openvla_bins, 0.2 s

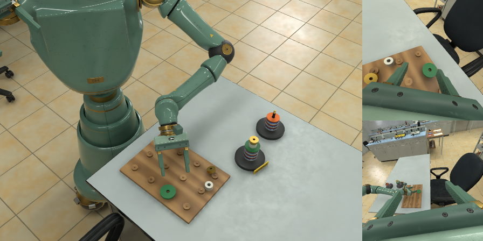R -394 -197 884, 74 67 5, -51 61 -60, 110. L -19 166 1217, 14 99 -3, -98 14 -12, 71. Base. Camera 1106, 0 -67 -74

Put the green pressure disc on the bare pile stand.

128 128 128 128 128 128 255 114 137 121 128 136 135 164 128 128 128
